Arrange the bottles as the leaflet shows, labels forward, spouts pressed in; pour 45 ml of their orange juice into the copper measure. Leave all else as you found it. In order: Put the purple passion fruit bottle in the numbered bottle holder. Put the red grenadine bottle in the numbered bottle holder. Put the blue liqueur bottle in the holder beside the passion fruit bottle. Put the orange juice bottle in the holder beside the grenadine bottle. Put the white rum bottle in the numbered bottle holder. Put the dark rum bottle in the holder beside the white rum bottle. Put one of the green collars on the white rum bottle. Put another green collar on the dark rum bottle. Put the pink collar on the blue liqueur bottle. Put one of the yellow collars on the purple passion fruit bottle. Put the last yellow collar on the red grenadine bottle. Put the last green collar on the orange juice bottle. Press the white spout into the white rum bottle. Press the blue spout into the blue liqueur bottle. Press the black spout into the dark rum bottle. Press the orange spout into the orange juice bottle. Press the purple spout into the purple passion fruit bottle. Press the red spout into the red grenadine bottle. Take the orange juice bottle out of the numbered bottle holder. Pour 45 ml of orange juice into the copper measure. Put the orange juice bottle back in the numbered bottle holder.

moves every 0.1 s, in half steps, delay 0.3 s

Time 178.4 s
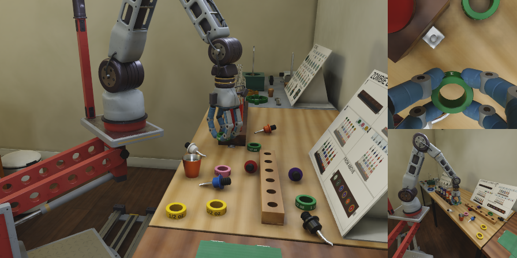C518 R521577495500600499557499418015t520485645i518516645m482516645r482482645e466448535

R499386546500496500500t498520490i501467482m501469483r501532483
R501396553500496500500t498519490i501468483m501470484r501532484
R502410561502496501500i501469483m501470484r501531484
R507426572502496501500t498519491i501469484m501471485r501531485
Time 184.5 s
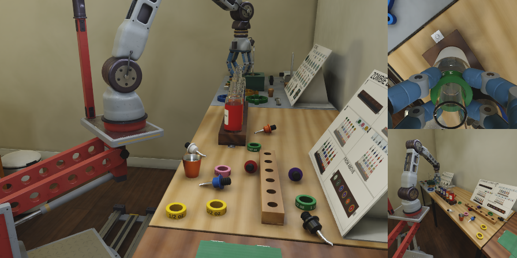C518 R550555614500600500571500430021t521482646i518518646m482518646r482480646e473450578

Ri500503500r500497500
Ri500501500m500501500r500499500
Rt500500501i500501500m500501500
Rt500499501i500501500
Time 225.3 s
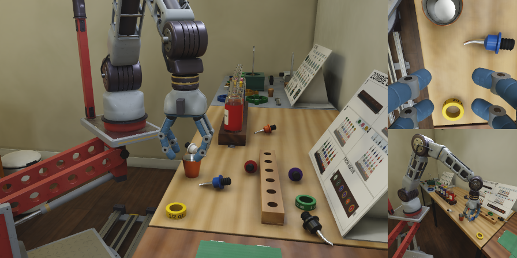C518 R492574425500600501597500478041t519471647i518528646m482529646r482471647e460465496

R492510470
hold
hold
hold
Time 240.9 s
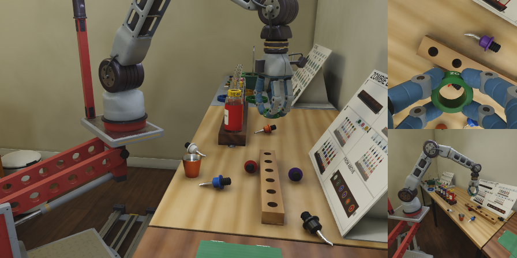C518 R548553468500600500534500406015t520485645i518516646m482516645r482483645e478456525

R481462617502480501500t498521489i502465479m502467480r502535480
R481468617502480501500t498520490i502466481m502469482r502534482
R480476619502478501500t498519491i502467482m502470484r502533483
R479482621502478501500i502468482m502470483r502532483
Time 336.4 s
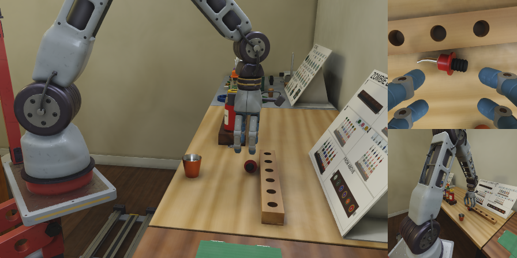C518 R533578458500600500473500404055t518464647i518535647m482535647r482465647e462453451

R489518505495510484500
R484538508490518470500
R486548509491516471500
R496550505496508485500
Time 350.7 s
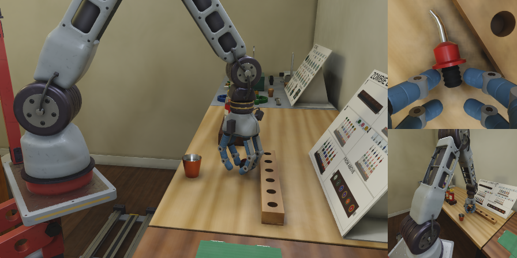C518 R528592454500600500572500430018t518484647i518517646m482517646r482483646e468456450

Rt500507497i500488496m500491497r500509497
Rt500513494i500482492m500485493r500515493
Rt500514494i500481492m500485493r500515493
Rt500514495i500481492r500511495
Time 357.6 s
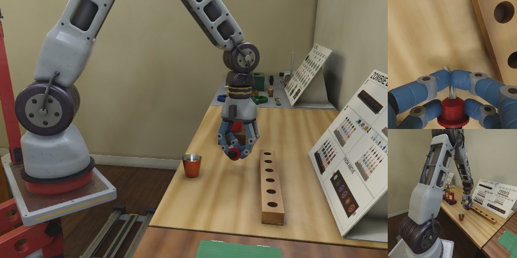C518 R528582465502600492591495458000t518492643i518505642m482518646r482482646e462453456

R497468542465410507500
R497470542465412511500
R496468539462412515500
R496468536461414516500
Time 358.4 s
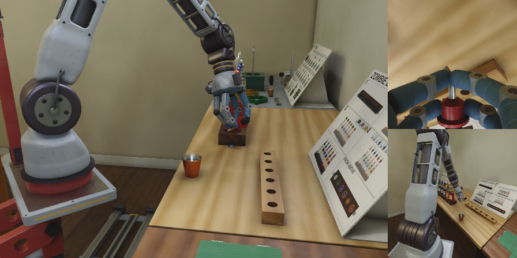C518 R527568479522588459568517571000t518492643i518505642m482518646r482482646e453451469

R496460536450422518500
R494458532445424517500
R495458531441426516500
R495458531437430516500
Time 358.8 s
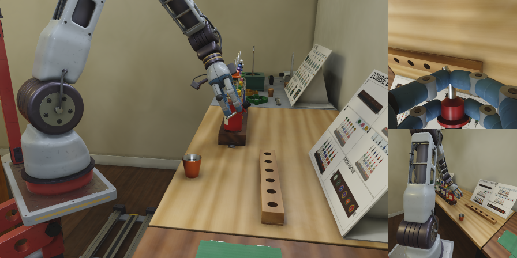C518 R527560486538576448517550585000t518492643i518505642m482518646r482482646e448450474

R496458532434432516500
R494458532429436515500
R494458532427440516500
R494462535425442515500
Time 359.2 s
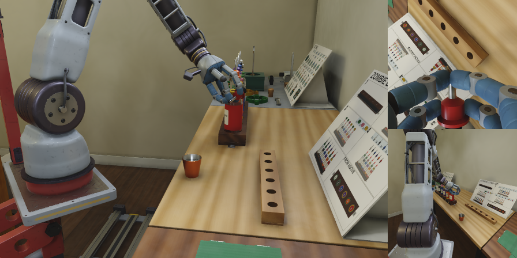C518 R527551492558558443473580553000t518492643i518505642m482518646r482482646e443450478

R496464536423444513500
R493466540422448512500
R495468541420452508500
R494470542418454504500
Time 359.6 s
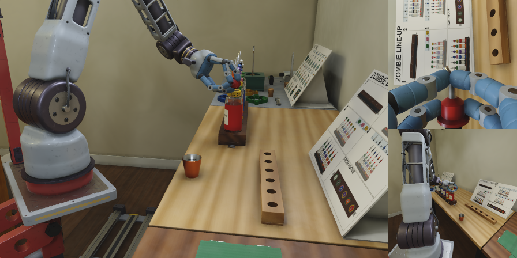C518 R526542500577536447454588492000t518492643i518505642m482518646r482482646e440450482

R494472545416456500500
R494474545414462496500
R496476546411468492500
R500478544413478486500
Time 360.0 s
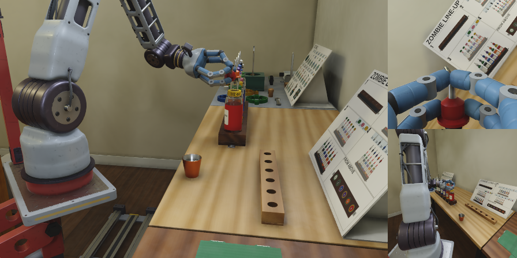C518 R525535509591512461463563432000t518492643i518505642m482518646r482482646e438452486

R506482539419484483500
R524496525443492486500
R537506507470496490500
R530508500489498495500
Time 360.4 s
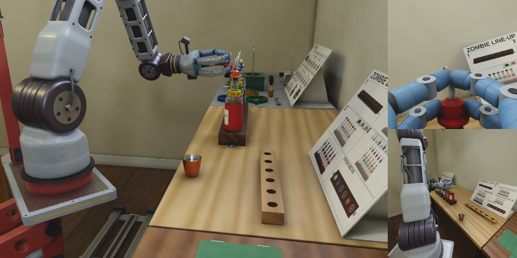C518 R525530518596486478480514403000t518492643i518505642m482518646r482482646e441456493

hold
hold
hold
R500508497
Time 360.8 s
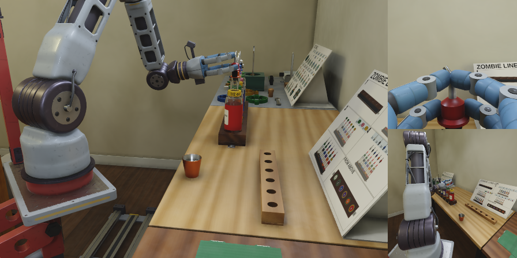C518 R530530520596478482482502402000t518492643i518505642m482518646r482482646e447459496

R498518496498500499500
R498530496
R500536497
R501536498
R500532500
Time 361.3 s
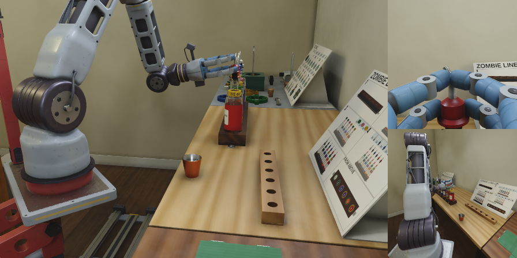C518 R530533519596478483482501402000t518492643i518505642m482518646r482482646e448461498

R500526500
R500520500
R500518500
hold
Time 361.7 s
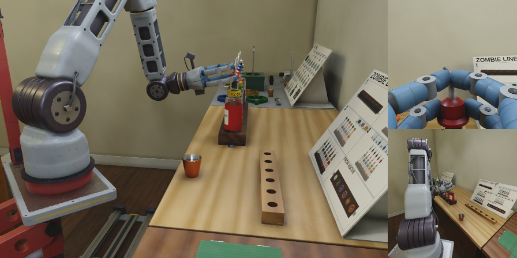C518 R530539519596477483482501402000t518492643i518505642m482518646r482482646e451465502

R500506500
R500496500
R500492500
R500488500
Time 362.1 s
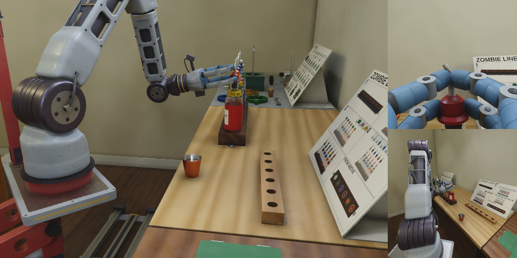C518 R530540519596477483482502402000t518492643i518505642m482518646r482482646e452466503

hold
hold
hold
hold
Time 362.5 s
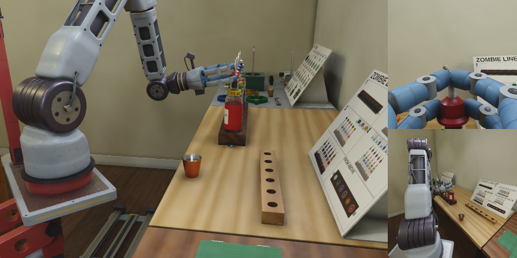C518 R530538519596478482482501402000t518492643i518505642m482518646r482482646e450465501

R500502500
R500504500
R500504500t500498500i500501500m500487495r500513495
Rt500489503i500513504m500499499r500501499
Rt500483504i500521505m500507501r500493501
Rt500485503i500519504m500509500r500492500
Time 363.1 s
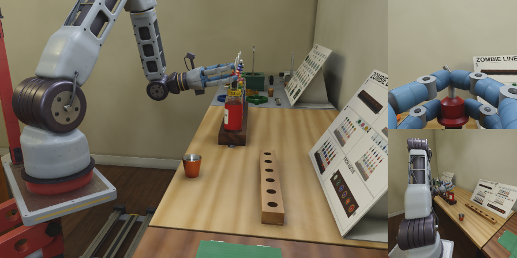C518 R530539519596478483482501402000t518491643i518505642m482518646r482482646e451465502

Rm500508500r500492500
Rm500504500r500496500
Rm500501500r500499500
hold
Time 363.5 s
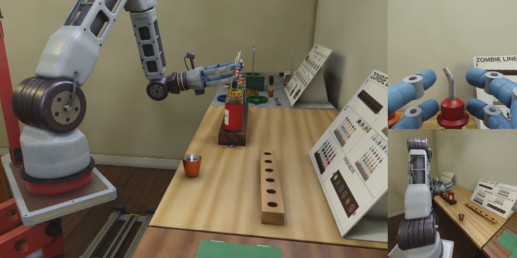C518 R530539519596478483482501402035t518474647i518525646m482526646r482474646e451465502

hold
R472502504
R447502511507500498500t500498500i500502500m500501500r500498500
R443508520532494494500t500495500i500506500m500505500r500495500
R462518522560488489500t500492500i500509500m500508500r500492500
R479526522584482487500t500492500i500508500m500508500r500492500
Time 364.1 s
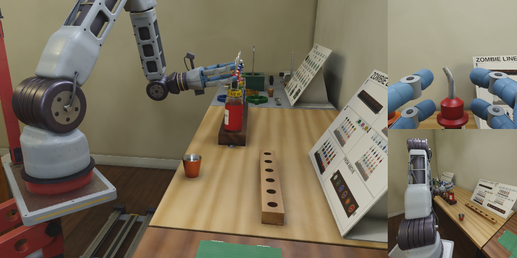C518 R527539519596478483482501402037t518473647i518526647m482527646r482473646e448465503

R492530524595478485500t500495500
R498532523602478483500
R500532524603478484500
R500532524603478484500i500501500
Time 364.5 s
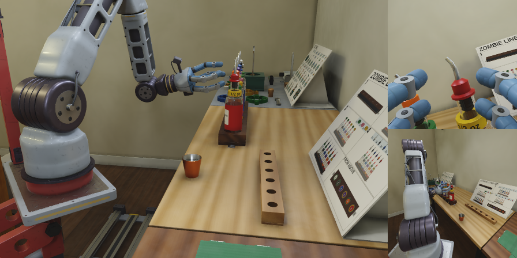C518 R520543524596479482493545411054t518465647i518535647m482535646r482465646e445468509

R501530523603480484500
R501532523605480482500
R498530523605480482500
R498532523605480482500
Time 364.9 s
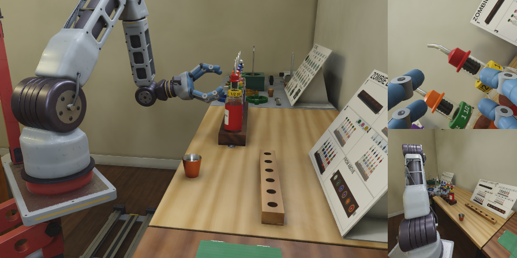C518 R519549529597481483512592463057t518464647i518536647m482536646r482464646e446473514

R498530523603482484500
R501530523603482484500
R499530522603482484500
R499530522599484483500
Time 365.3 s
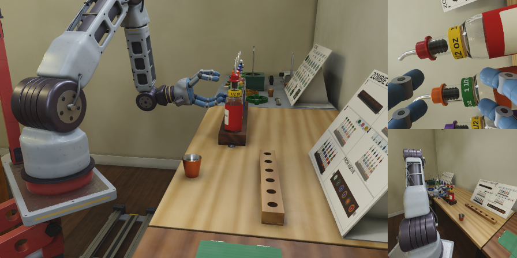C518 R519556533597482482523591535057t518464647i518536647m482536646r482464646e446478519

R499528522593486484500
R499524519579488486500
R499518514563490489500
R500512510542492493500
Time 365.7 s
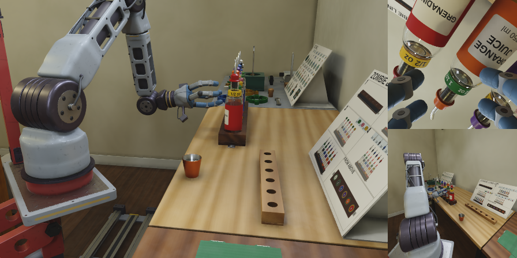C518 R519562538597484482524543587057t518464647i518536647m482536646r482464646e447483523

R501508506525496496500
R499504502511498498500
hold
hold
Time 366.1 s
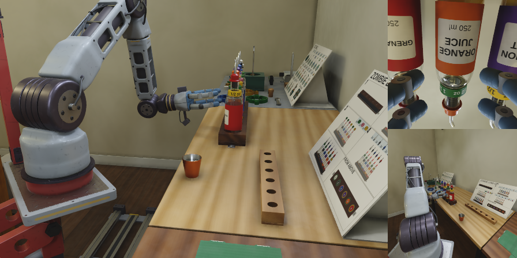C518 R519565541597485482519504598057t518464647i518536647m482536646r482464646e447485525

R501500498500500500500
hold
R500500500
R506500499
R517504497
R534508495
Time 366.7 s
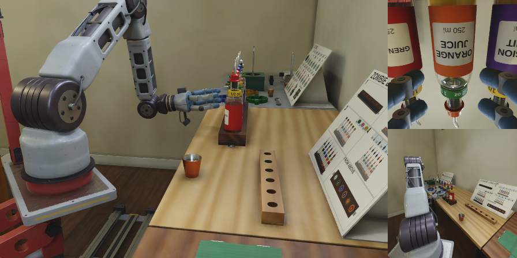C518 R519565540597484482519500598057t518464647i518536647m482536646r482464646e447485525

R546510494
R550506492
R546502491501498498500
R538500493
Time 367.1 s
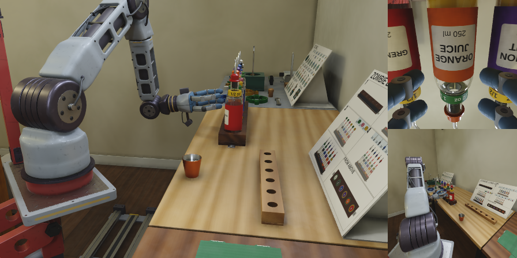C518 R523566540597484482519500598057t518464647i518536647m482536646r482464646e451487525

R529502494
R518500496
R508500499
hold
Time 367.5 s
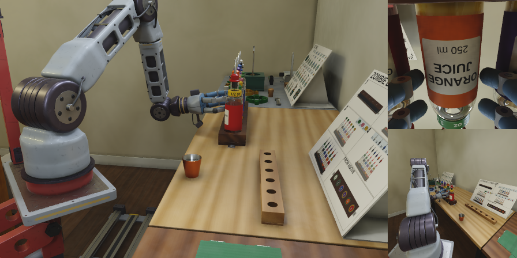C518 R532567538597484482518500598057t518464647i518536647m482536646r482464646e456488523

hold
Rt500504500i500497500m500497500r500503500
Rt500505500i500495500m500495500r500505500
Rt500501500i500499500
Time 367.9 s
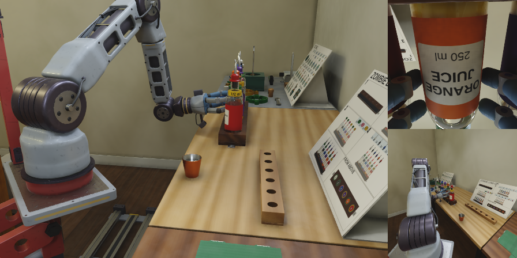C518 R534567538597484482518500598057t518463647i518536647m482536646r482464646e457488522

Rt500501500i500499500m500499500r500501500
Rt500515496i500478495m500480495r500520495
Rt500530490i500459485m500461485r500539485
Rt500539484i500447474m500449474r500551474
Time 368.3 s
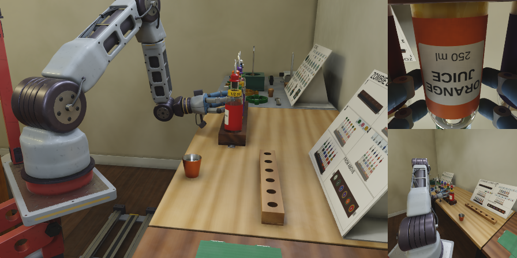C518 R534567538597484482518500598055t518465647i518536647m482534647r482466647e457488522

Ri500448474
Rr500549476
Rm500451475
hold
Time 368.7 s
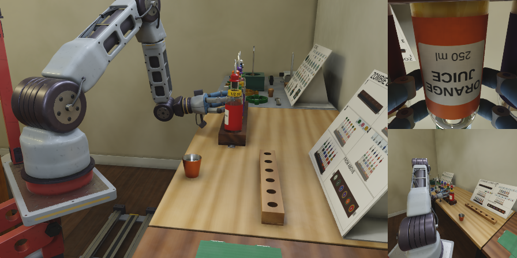C518 R534567538597484482518500598050t519468646i518534646m482531646r482469646e457488522

hold
R500490500
R500474500
R499448502
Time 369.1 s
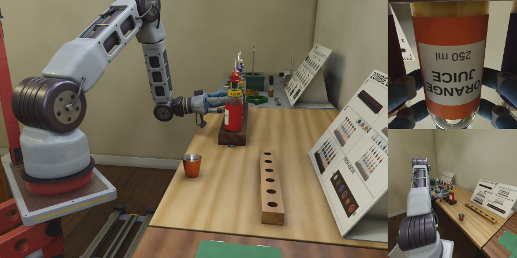C518 R534567538597483482518500598050t519468646i518534646m482531646r482469646e457488522

R493432502
R470434508
R441452509500502503500
R418470507498504506500
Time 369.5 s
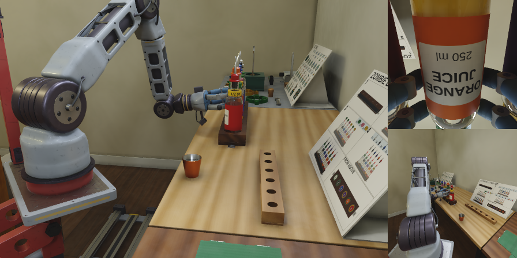C518 R534561538597484482518500598050t519468646i518534646m482531646r482469646e455482518

R411482497497510510500
R414496475496522519500
R421508452494532528500
R428516433493542537500
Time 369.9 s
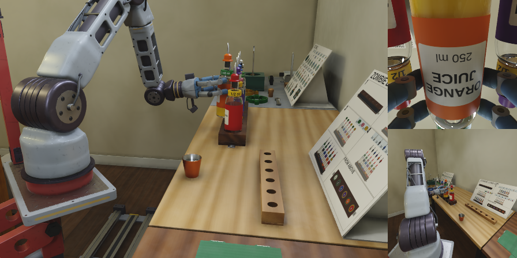C518 R521552539597487481519501598050t519468646i518534646m482532646r482469646e443473516

R432520423492548539500
R433522419493550540500
R434524417497550542500
R434522417501550543500
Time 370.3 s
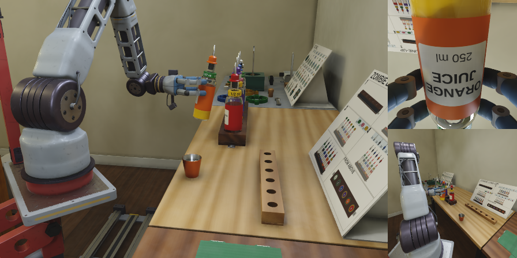C518 R506554528591505459540512591050t519468646i518534646m482532646r482469646e434467512

R435522416502552541500
R435522416505552541500
R436524414509552541500
R436524414513550539500
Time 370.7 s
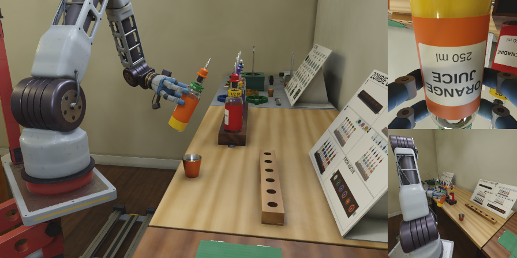C518 R492560511568526432562528573050t519468646i518534646m482532646r482469646e434462507

R436524414516550539500
R440524416517550537500
R448524422517548537500
R465526440520538537500
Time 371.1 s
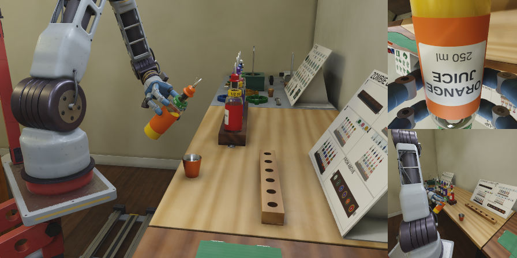C518 R478565493532545417574543552050t519468646i518534646m482532646r482469646e437457497

R482526457521526535500
R498528479525514533500
R510528490526506532500
R516524499524502525500
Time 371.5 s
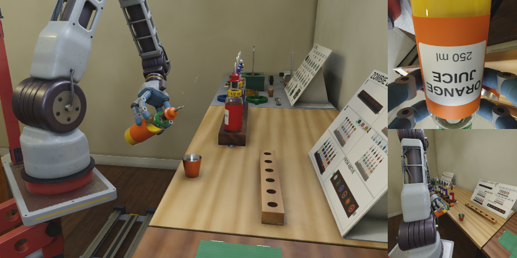C518 R467571479495559419574556537050t519468646i518534646m482532646r482469646e443454488

R512516501519502519500
R506508502510500510500
R503502500505500504500
hold
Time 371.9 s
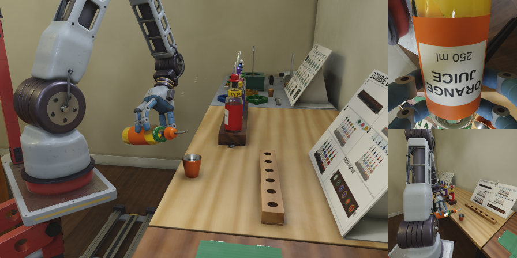C518 R468577477479568430564564543050t519468646i518534646m482532646r482469646e448454484

hold
hold
R499496502505500506500
R500494503512498511500
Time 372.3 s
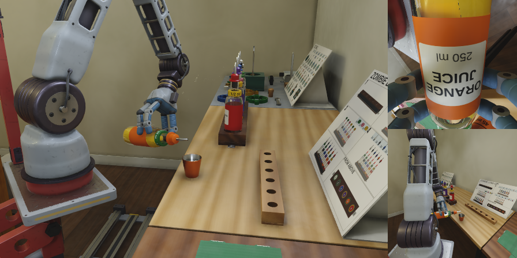C518 R469578477477570432562564545050t519468646i518534646m482532646r482469646e449454484

R499492504515498516500
R500488503519500519500t499536485i501448473m501451475r501548476
R502482501521500523500
R504472498521500523500
